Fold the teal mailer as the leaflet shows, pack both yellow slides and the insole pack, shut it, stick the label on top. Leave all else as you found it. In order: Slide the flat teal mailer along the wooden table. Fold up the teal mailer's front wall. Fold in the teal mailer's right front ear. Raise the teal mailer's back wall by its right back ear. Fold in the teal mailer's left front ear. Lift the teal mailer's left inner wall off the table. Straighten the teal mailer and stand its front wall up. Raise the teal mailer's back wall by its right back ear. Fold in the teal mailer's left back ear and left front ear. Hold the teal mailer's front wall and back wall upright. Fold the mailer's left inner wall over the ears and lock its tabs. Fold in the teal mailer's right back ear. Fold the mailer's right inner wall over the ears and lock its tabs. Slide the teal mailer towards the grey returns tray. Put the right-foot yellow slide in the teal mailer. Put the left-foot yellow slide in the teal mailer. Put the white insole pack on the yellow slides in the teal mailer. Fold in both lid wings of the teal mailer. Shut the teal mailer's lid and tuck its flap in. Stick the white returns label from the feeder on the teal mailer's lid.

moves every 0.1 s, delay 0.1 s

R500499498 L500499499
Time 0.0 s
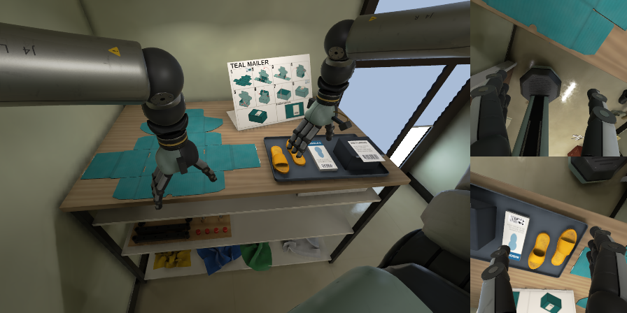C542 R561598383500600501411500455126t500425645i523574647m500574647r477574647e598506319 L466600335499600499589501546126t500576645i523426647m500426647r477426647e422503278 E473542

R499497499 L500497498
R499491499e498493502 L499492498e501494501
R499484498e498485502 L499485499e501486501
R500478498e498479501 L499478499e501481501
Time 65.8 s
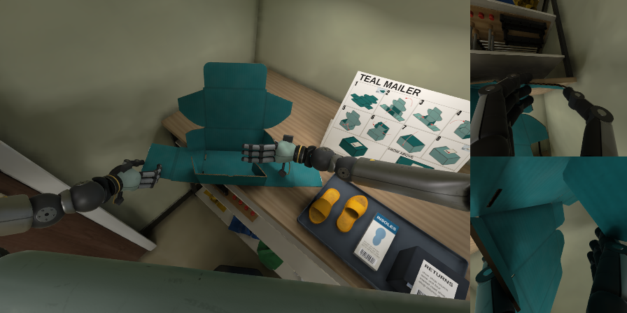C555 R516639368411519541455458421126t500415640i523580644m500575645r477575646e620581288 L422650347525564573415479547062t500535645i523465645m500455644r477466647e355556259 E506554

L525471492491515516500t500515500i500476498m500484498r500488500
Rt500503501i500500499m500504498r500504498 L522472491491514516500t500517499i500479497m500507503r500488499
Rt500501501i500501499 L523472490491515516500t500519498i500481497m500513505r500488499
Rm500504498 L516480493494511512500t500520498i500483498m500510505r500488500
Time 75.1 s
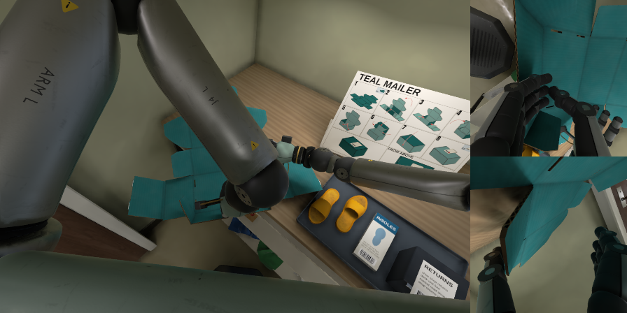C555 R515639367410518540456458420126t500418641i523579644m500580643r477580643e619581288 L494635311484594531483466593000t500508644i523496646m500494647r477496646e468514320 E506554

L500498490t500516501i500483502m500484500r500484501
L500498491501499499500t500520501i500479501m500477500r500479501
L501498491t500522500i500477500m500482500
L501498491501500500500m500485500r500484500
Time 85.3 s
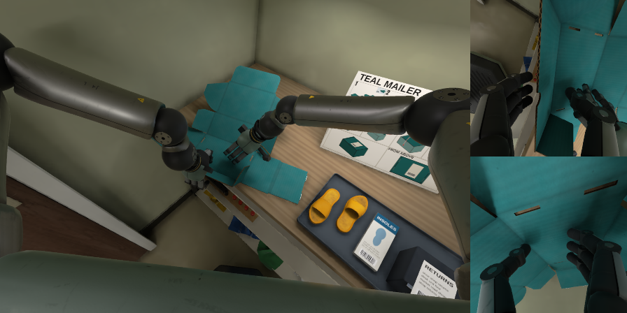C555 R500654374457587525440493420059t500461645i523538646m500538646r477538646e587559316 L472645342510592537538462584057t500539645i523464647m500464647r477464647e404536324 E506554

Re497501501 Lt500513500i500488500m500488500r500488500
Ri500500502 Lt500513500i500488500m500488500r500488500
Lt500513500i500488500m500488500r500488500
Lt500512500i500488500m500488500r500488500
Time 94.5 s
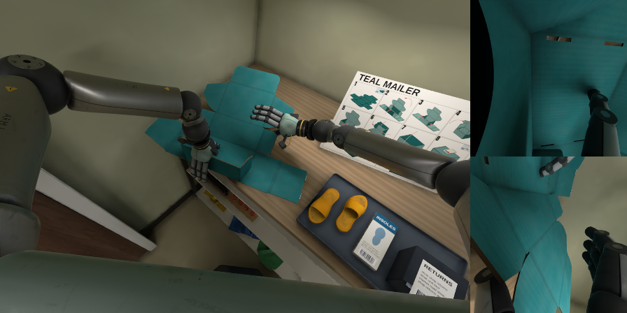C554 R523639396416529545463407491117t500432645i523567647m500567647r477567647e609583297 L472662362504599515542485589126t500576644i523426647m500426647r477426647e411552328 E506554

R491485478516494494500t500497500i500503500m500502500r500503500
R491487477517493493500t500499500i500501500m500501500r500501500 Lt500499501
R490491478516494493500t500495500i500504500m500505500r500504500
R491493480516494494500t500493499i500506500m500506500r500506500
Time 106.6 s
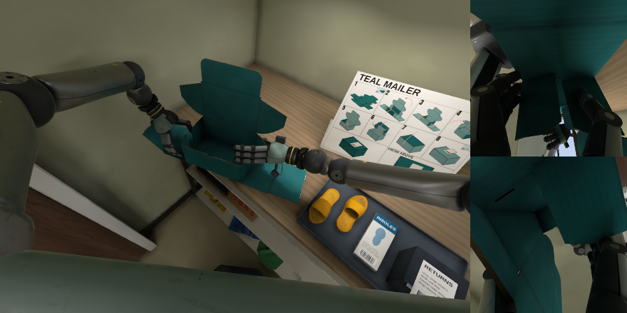C555 R510638367411518543454462420126t500425645i523577645m500576646r477575646e618582289 L449652378550584478550492586090t500555645i523448647m500447647r477445646e402557323 E506554

Rt500503501i500490504 L500499504500506500500t500504499i500496499m500496499r500499500
Rt500502500i500490503 L502499504t500507499i500494499m500495499r500497500
Rt500501500 L502499503t500509498i500496499m500496499r500497499
Ri500490503 L501500500t500512499i500493500m500493500r500493500
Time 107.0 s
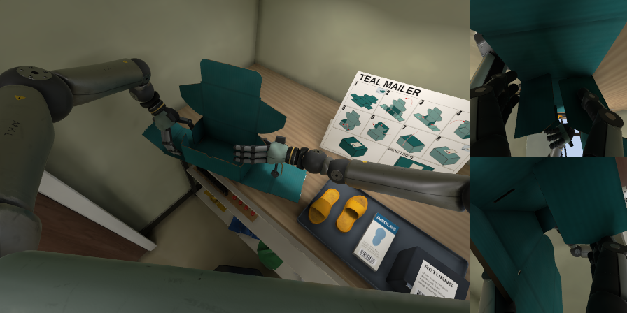C555 R509638367411517543454462420126t500426645i523576646m500576646r477575646e618582288 L449651380549584475555492583100t500559645i523441646m500442646r477442647e409556327 E506554

Lt500512498
R500499499500500500500t500501500i500492503 L500499499
Ri500493503
R499500500
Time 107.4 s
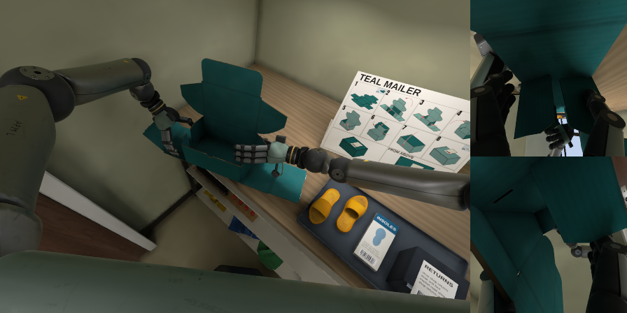C555 R510637367411519542454460421126t500425645i523570647m500576646r477575646e619582288 L449651380549584475555492583118t500570644i523435647m500435646r477435647e410556327 E506554

Ri500499501 Lt500502500
Rt500502501i500500501 Lt500501500
Ri500501500 Lt500499501
R499502499502500500500t500503502i500501500 Lt500498501
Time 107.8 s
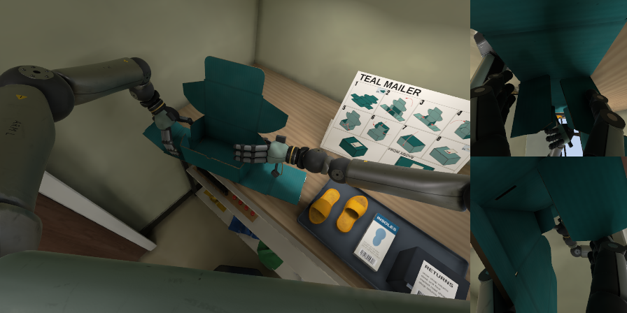C555 R510637367411518543454461420126t500425644i523572647m500576646r477575646e618582288 L449651380549584475555492583120t500572643i523435647m500435646r477435647e410556327 E506554

R499503498504500500500t500504502 Lt500497501
R499504498505500499500i500500499 Lt500496501
R498505497505500499500t500504502 Lt500496501
R498506497505500499500i500499500 Lt500496501
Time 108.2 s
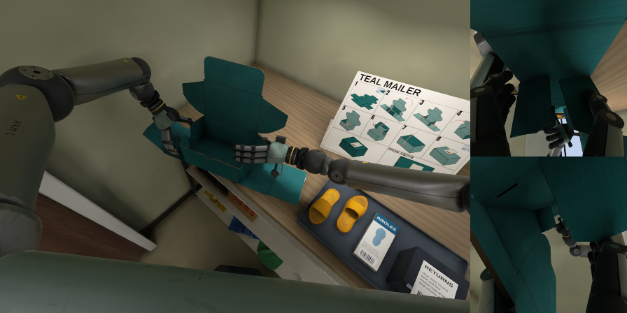C555 R509637367411516543454464419126t500426645i523575646m500576646r477575646e618583288 L449651380549584475555492583117t500570644i523435647m500435646r477435647e410556327 E506554

Rt500503501 Lt500496501
hold
Ri500497502 Lt500496501
Ri500499501m500499501
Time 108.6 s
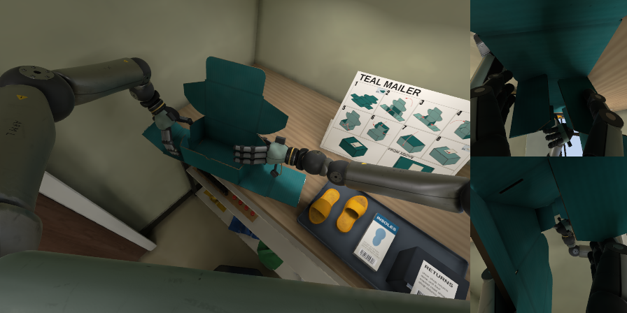C555 R509637367411516544454466418126t500428646i523578644m500576646r477575646e618583288 L449651380549584475555492583115t500568645i523435647m500435646r477435647e410556327 E506554

R499505497t500499500i500497502m500497501r500498501
Ri500498500m500499500r500499500 Lt500497502
R499506496t500503501i500496502m500497501r500498501
Rt500507502i500495502m500497501r500497501
R499506496 Lt500497501
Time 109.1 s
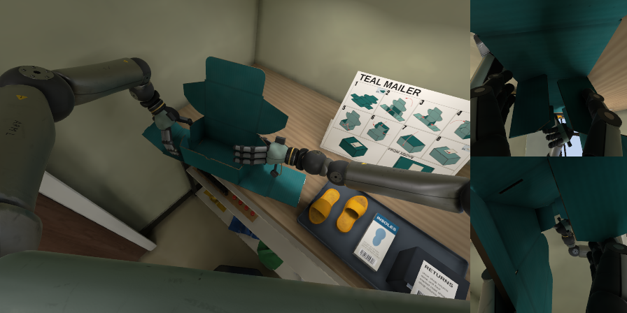C555 R509637367411515544454466418126t500428646i523578644m500574646r477574646e618583288 L449651380549584475555492583114t500567646i523435647m500435646r477435647e410556327 E506554

R498507495i500495502m500497501r500497501
Lt500498500
Rt500501500m500500501r500499500
Ri500497502m500501500r500501500 Lt500499499
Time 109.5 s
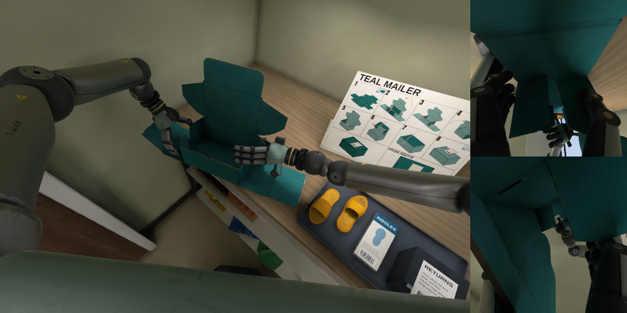C555 R509637367411516544454465418121t500432647i523577645m500571648r477571647e618583288 L449651380549584475555492583113t500565646i523435647m500435646r477435647e410556327 E506554

Rt500499500 Lt500500499
Rt500498499i500498501
Rt500503501i500495502m500499500r500498501
Rt500509502i500492503m500496501r500495502
Rt500513503i500491504m500494502r500494502 Lt500501500
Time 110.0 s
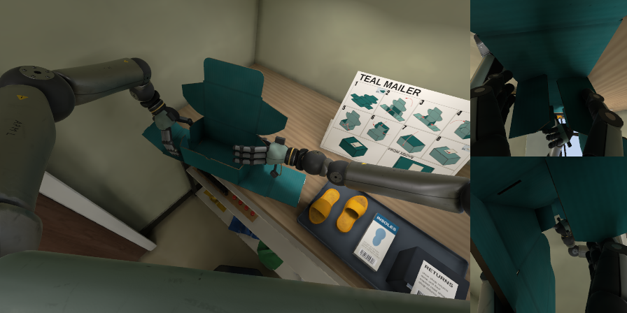C555 R509637366411516543454465418123t500430646i523577645m500571648r477572647e618583288 L449651380549584475555493583113t500566645i523435647m500435646r477435647e410556327 E506554

hold
R499508496t500509502i500492503r500497501
R499508496503500499500m500498500
Rt500503500r500499500
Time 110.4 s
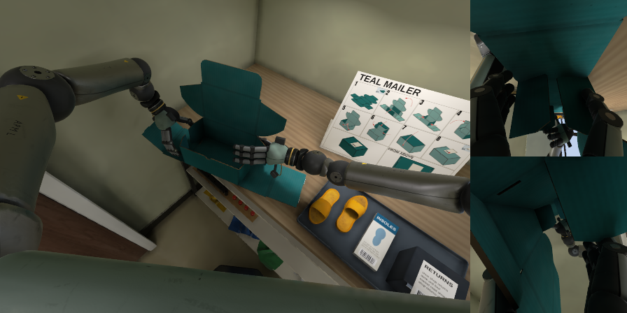C555 R509637366411516543454465418109t500439648i523575646m500566649r477567649e618583288 L449651380549584475555493583113t500566645i523435647m500435646r477435647e410556327 E506554

R498509496t500501499m500500499r500500499 Lt500501500
Rt500499499i500495502m500502499r500501499 Lt500502500
Rt500497499i500496502
Rt500497499m500502499r500502499
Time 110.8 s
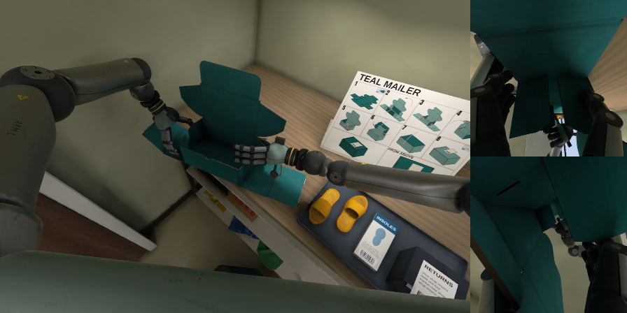C555 R509637366411516543454464418108t500439648i523574646m500565649r477566649e618583288 L449651380549584475555493583114t500566645i523435647m500435646r477435647e410556327 E506554

Rt500497499m500502499r500502499
Rt500496499i500496502m500502499
Rt500497499i500496501m500502499r500502499
hold
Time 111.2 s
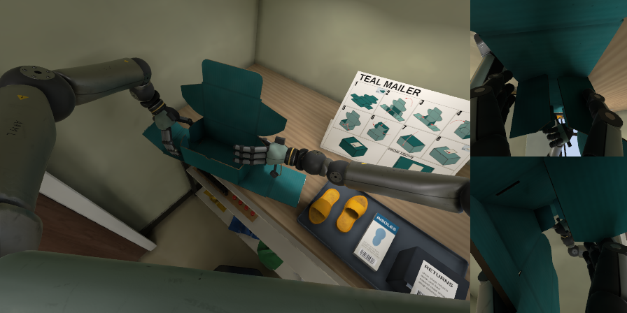C555 R509637366411516543455465418115t500435646i523575646m500567648r477568648e618583288 L449651380549584475555492583115t500568645i523435647m500435646r477435647e410556327 E506554

Rt500498499i500496501 L500500498t500499500
hold
hold
Rm500501500 Lt500498500
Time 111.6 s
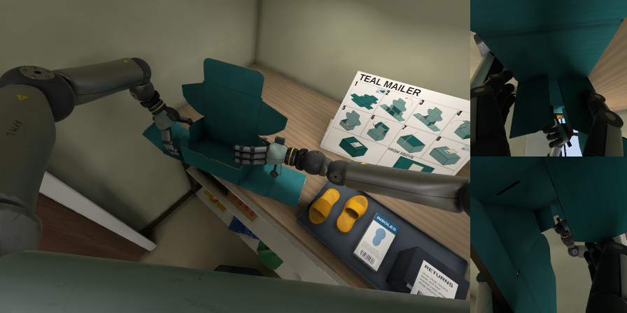C555 R509637366411516543455465418118t500432645i523575645m500569647r477569647e618583288 L449651380549584475555492583116t500568645i523435647m500435646r477435647e410556327 E506554

Rt500501501m500499500
Rt500506502i500494503m500497501r500497501 Lt500497500
Rt500512502i500491503m500494501r500495501
Rt500514503i500490504m500494502r500493502 Lt500497501
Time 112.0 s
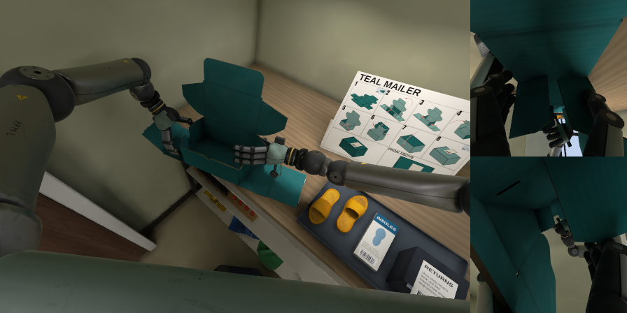C555 R509637366411516543454465418116t500434646i523575645m500567648r477568648e618583288 L449651380549584475555492583115t500568644i523435647m500435646r477435647e410556327 E506554

Rt500512502i500490504m500495501
R499509496 Lt500498501
Rt500505501i500492503r500499500
Rt500503500
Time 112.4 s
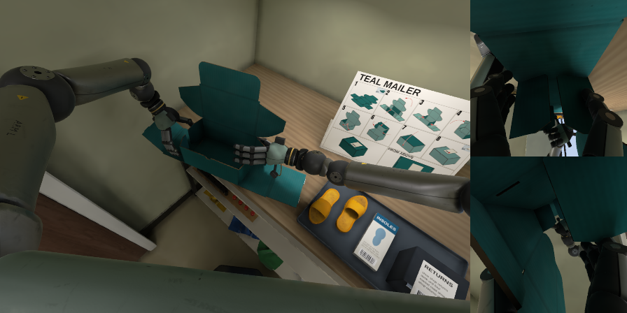C555 R509637366411516543454464419102t500442648i523573646m500562649r477562649e618583288 L449651380549584475555493583113t500565645i523435647m500435646r477435647e410556327 E506554

R499510496i500492502m500501499
Rt500500499i500493502r500501499 Lt500501500
Rt500498499m500502499r500502499
Rt500497499i500495501m500502499
Rt500497499m500502499r500502499 Lt500501500
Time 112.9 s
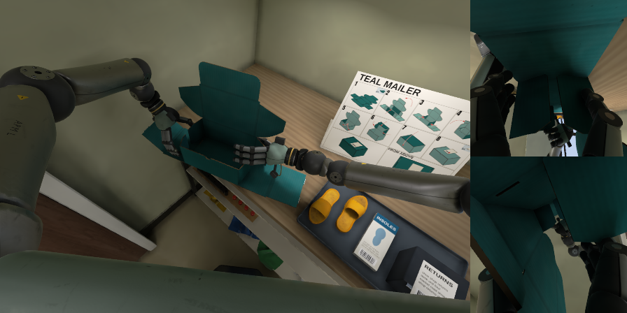C555 R509637366411516543455464418104t500441647i523572646m500562648r477563648e618583288 L449651380549584475555493583113t500565645i523435647m500435646r477435647e410556327 E506554

Rt500497499i500496501m500502499r500502499 Lt500501500
Lt500501500
Rt500498499 Lt500501500
Rm500501500
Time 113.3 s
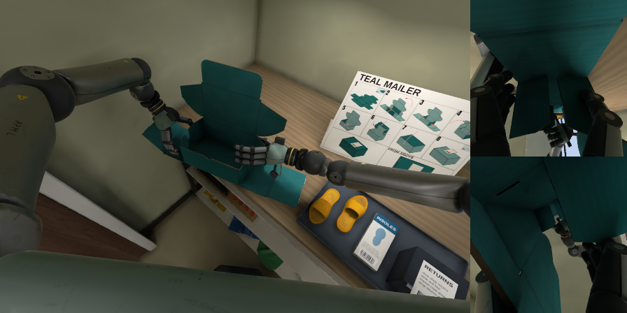C555 R509637366411516543455464418110t500437646i523572645m500565647r477565647e618583288 L449651380549584475555492583114t500567645i523435647m500435646r477435647e410556327 E506554

Rt500499500
R499511496t500499500i500497501r500501499
hold
Lt500499500
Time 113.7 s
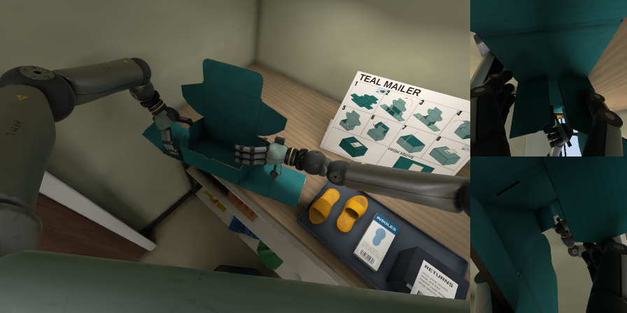C555 R509637366411515543455464418113t500435645i523572645m500566647r477565647e618583288 L449651380549584475555492583115t500568645i523435647m500435646r477435647e410556327 E506554

hold
hold
L500500498501501500500t500496500i500503500m500503500r500502500
L500500499502503500500t500493500i500507500m500507500r500506500
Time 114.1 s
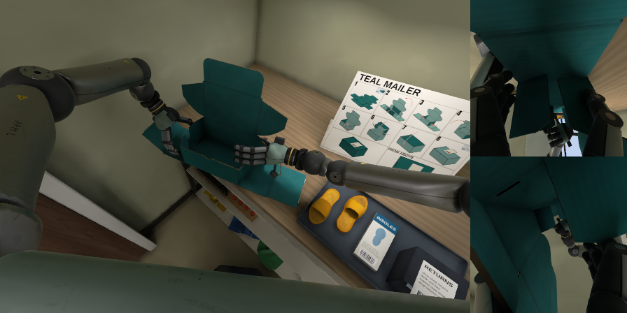C555 R508638366411516543455464418113t500435645i523573645m500566647r477566646e618583288 L449651380549584475555492583116t500568645i523435647m500435646r477435647e410556327 E506554

L500499500502504500500t500490500i500510500m500510500r500509500
L500499500502504500500t500488501i500511500m500511500r500511500
L501499499502503500500t500490501i500511500m500511500r500511500
R500510495 L501500498503503500500t500491500i500511500m500511500r500511500
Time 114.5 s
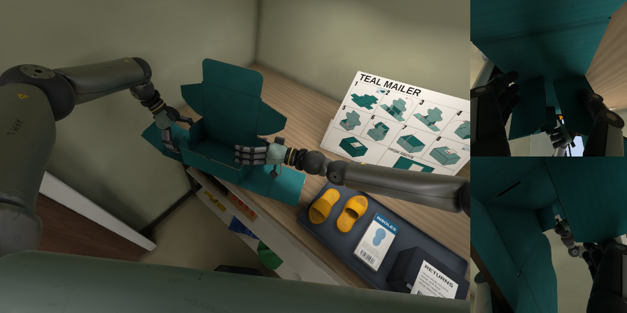C555 R508638366411516543455464418113t500435645i523573645m500566647r477566646e618583288 L449651381548584476559490580097t500561645i523446646m500446646r477445647e411556327 E506554

L500500498503504500500t500492500i500512500m500512500r500511500
L500500499502504500500t500491500i500512500m500512500r500512500
L501499499502504500500t500491500i500512500m500512500r500512500
L501499499502504500500t500490500i500505500m500505500r500511500
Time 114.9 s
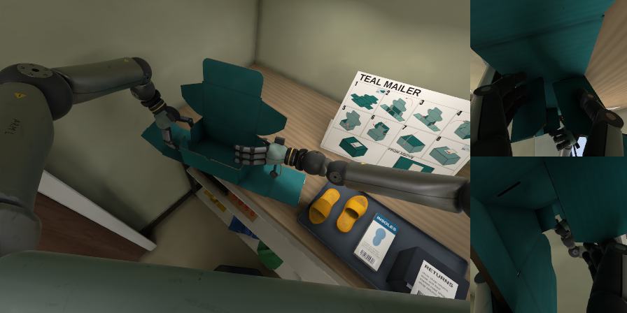C555 R509638366411516543455464418113t500435645i523573645m500566647r477566646e618583288 L449652381547585477562487577077t500554645i523459646m500459646r477458647e410555327 E506554

L500499499502504500500t500489500i500505500m500505500r500505500
L501499500503503500500t500489500i500504500m500504500r500505500
L501500500503503500500t500489500
L500500499502504500500t500498500i500501500m500501500r500501500
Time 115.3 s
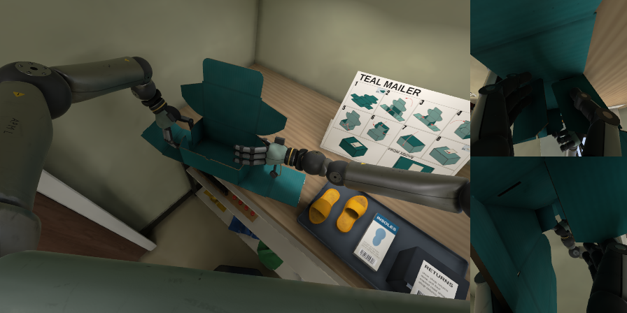C555 R508638366411516543455464419113t500435645i523574645m500566647r477566646e618583288 L449651382546586478566484573061t500544645i523465647m500465646r477465647e410554327 E506554

L500499499502504500500t500491499i500506499m500506499r500507499
L501499500502503500500t500482497i500511498m500511498r500511498
L504500498502501501500t500478496i500512498m500512498r500513498
L508500496503498502500i500510498m500510498r500510498
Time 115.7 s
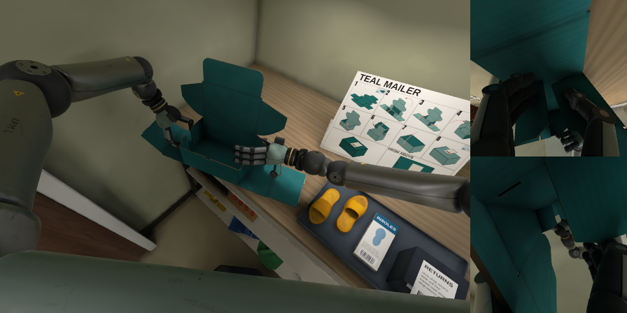C555 R508638366411516543454464419113t500435645i523574644m500566647r477566646e618583288 L449652382544587478569482570042t500532644i523473645m500473645r477472646e410554327 E506554

L515500494502495503500t500495499i500501500m500501500r500502500
L521500491502493503500t500509502i500491502m500491502r500492501
L525500489501494502500t500517503i500485502m500485502r500487501
L523499489499496501500t500508503i500496501m500496501r500497501
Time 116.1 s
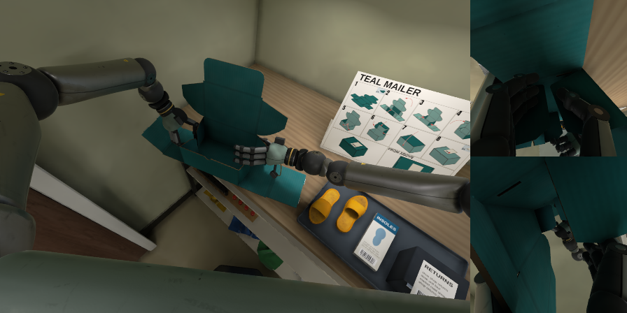C555 R509638366411516543454464419114t500434645i523574644m500566647r477566646e618583288 L456652379542589484565483574033t500524642i523474646m500474646r477473646e405553325 E506554

L517499491498497501500t500509503i500498501m500498501r500497501
R499511496 L512499493499497500500t500507502i500499501m500499501r500498501
L509500494499497500500t500511501i500494500m500494500r500492500
L508500495499497500500t500514500i500491500m500491500r500487500
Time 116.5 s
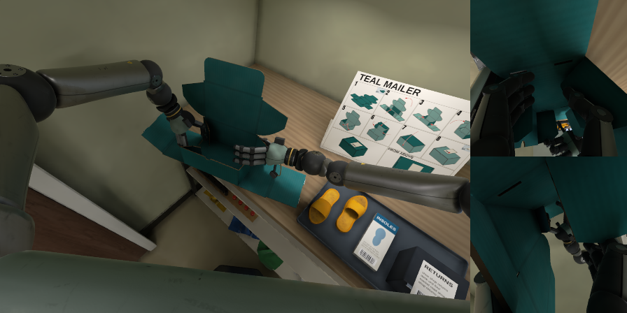C555 R508638366411516543454464419114t500434645i523575644m500566647r477566646e618583288 L462652376542589484561485577048t500534645i523468647m500468647r477468647e404554324 E506554

L507500496499498501500t500518499i500489499m500489499r500484499
L505500496499498501500t500520498i500488500m500488500r500482499
L504499497499497500500t500521497i500488500m500488500r500481498
L503499497499497500500t500519497i500490500m500490500r500482498
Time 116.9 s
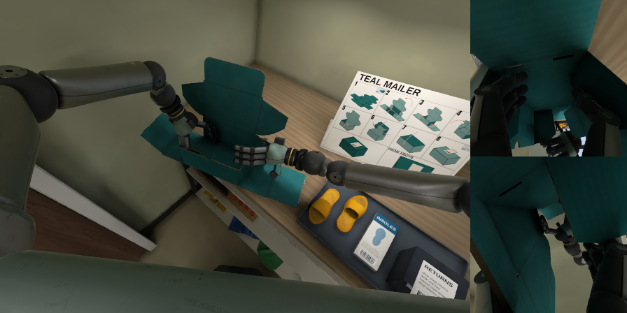C555 R508638366411516543455464418114t500434645i523575644m500566647r477566646e618583288 L465652375542589484559487580077t500551645i523456647m500456647r477452646e404555324 E506554

Lt500514498
hold
Lt500507499r500493499
Lt500506499r500494499
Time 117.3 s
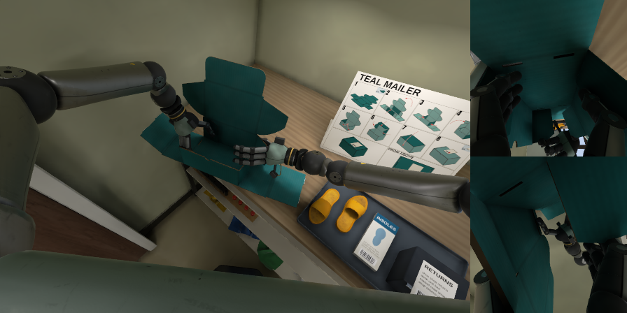C555 R508638366411516543455464418115t500433645i523576644m500566647r477566646e618583288 L466652375542589484558487581093t500559644i523448647m500448647r477444646e404555324 E506554

L499497499t500498501i500502500m500502500r500498500
L492480500500501500500t500491501i500505500m500506500r500506500
L485460501501501500500t500486501i500509500m500509500r500510500
L481451501501502500500t500487501i500511500m500511500r500512500
L481453500501502500500t500503500i500494500m500493500r500497500
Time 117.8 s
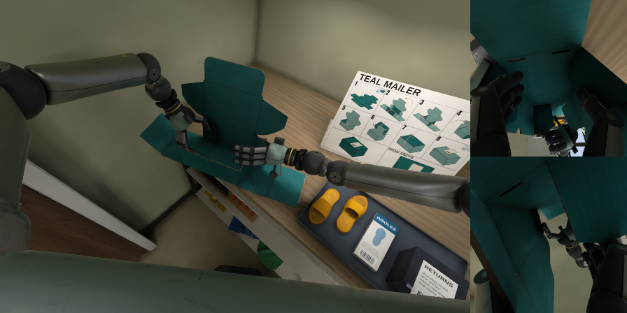C555 R508638366411516543455464418115t500433645i523576644m500566647r477566646e617583288 L463643375542589485558486580082t500553645i523453647m500453646r477449647e400550323 E506554

L487464497501500501500t500512500i500487500m500487500r500489500
L495476493502499502500t500515500i500483500m500483500r500485500
L500487491503498504500t500514500i500485500m500486500r500487500
L502494491503496506500t500510500i500488500m500488500r500488500
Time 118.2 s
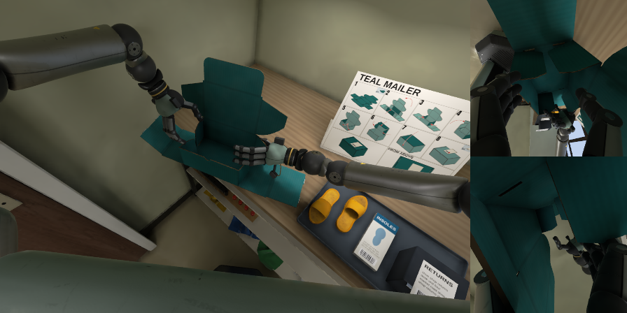C555 R508638366411516543455464418114t500434645i523575644m500566647r477566646e618584288 L458628374541590487559485580094t500557645i523445647m500445647r477444647e394542319 E506554

L504497490503495507500t500513500i500490500m500488500r500489500
L505498490503496506500t500512500i500489500m500493501r500493501
L506499489504496506500t500509500i500493500m500493500r500493500
L506500488504495506500i500496500m500496500
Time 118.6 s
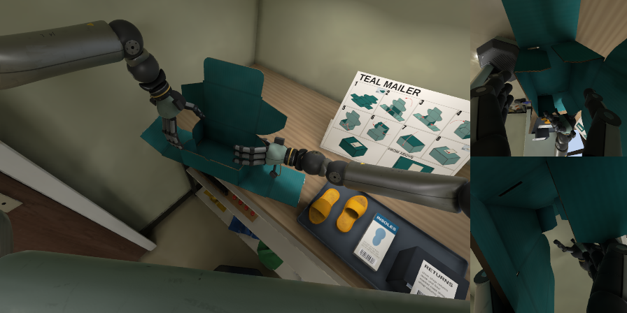C555 R508638366411516543455464419114t500434645i523575644m500566647r477566646e617584288 L459626371533594494555486582124t500572646i523430647m500430647r477430647e391540317 E506554

L506500488504495506500
L506500488504496507500
L506500488503496507500
L506500488503496506500
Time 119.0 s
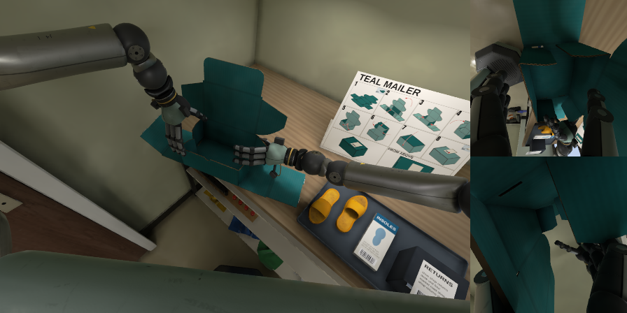C555 R508638366411516543455464419114t500434645i523575644m500566647r477566646e618584288 L461626366524597502551486585126t500576645i523426647m500426647r477426647e391539316 E506554

L506500488504495506500
L506500488504495506500
L507500488504496506500e512491506
L506500488504496506500e514487506
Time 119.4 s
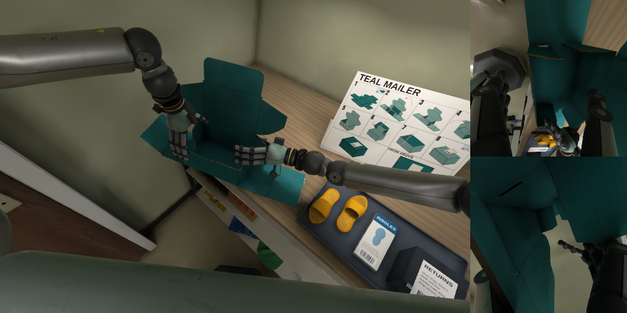C555 R508638366411516543455464419114t500434645i523575644m500566647r477566646e617584288 L464626361514599508546486588126t500576645i523426647m500426647r477426647e393538318 E506554

L506499488503495507500e515487507
L505500488503496506500e516490507
L503500493502498504500
L501500497
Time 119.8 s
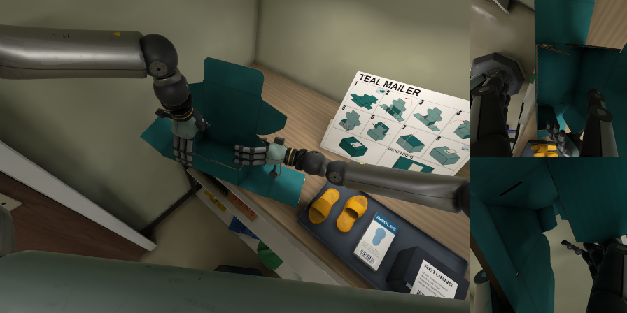C555 R508638367411516543455464419114t500434645i523575644m500566647r477566646e617584289 L466626357504599514542485590126t500576645i523426647m500426647r477426647e398532320 E506554

R500510496
hold
L500503500
L502520500
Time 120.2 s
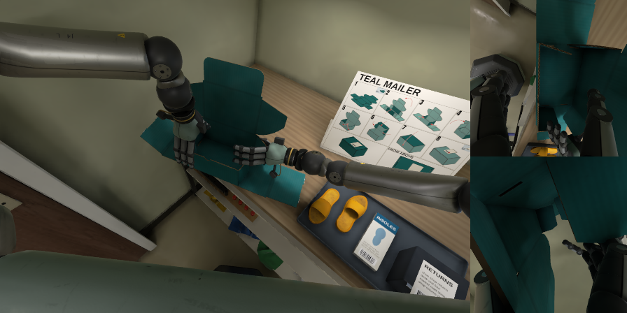C555 R508638366411516543454464419114t500434645i523575644m500566647r477566646e617584288 L466626356503599515541485590126t500576645i523426647m500426647r477426647e400532321 E506554

R500511496 L504539500
L505548500
L506549501500499500500
L505542502
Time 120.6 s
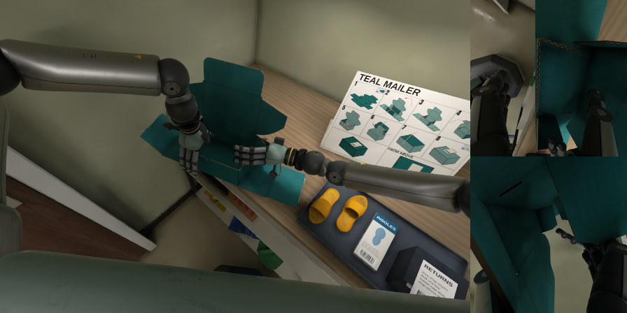C555 R508638367411516543455464419114t500434645i523575644m500566647r477566646e617584289 L468640356503599514541486590126t500576645i523426647m500426647r477426647e402540324 E506554

L503536502e511520506
L502528503e509514505
L501522502
L500514501
